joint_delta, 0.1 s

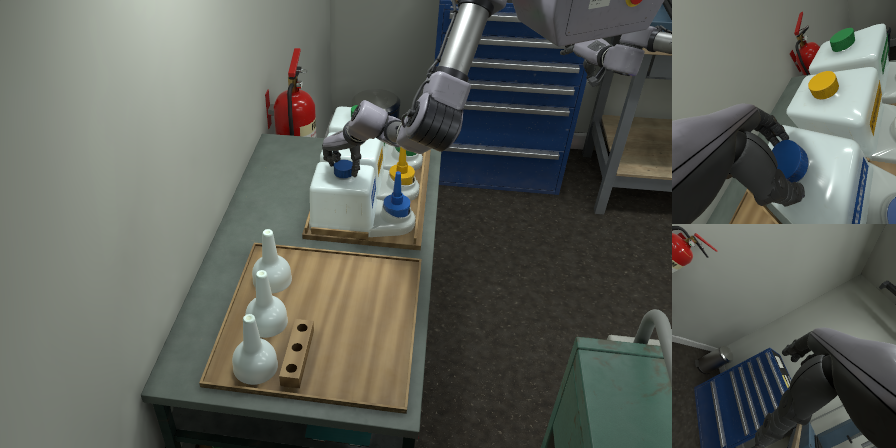R joints -47 32 135 137 30 -135, 309 -300 329, 56 -32 -77, 83 26 49, 96, tips 15 -12 123, 26 105 124, 5 106 125, -16 106 122, -40 102 103. L joints -42 34 105 -5 -33 55, 255 455 201, -1 -1 -100, -93 -37 1, 62, tips 15 -8 124, 24 -85 126, 5 -85 126, -11 -40 66, -27 -37 60. Torso joints 790. Base. Camera -1146 997 1234, 73 -27 -63, -36 -93 -1

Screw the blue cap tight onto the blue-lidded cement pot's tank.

R500500500501500500500t500500500i500500500r500500500 L557406502374314705500t500500500i500500500m500500500r500500499l500500500 B500500500
